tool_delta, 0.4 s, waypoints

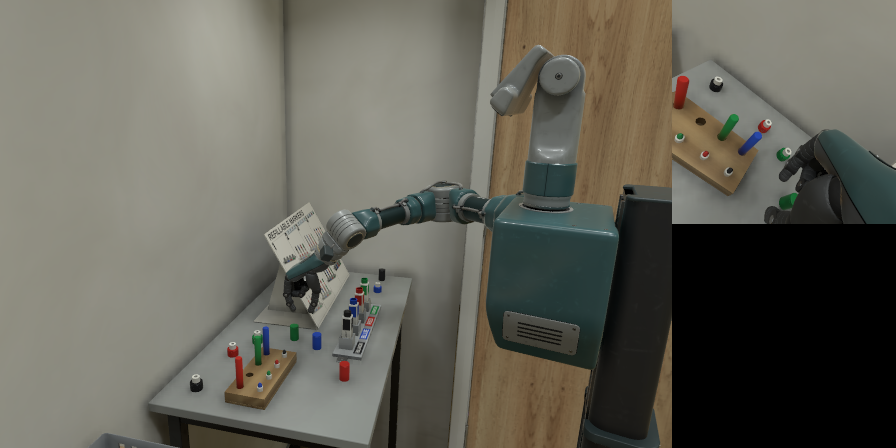R -78 482 1025, 1 100 -1, -97 1 24, 17, tips 15 24 124, 15 69 126, 7 43 74, -10 40 66, -21 39 60. Base. Camera 617, 0 26 97, 100 -1 0

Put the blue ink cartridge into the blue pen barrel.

R544569505499499500501t500500500i500500500m500500500r500500500l500500500 B500500500
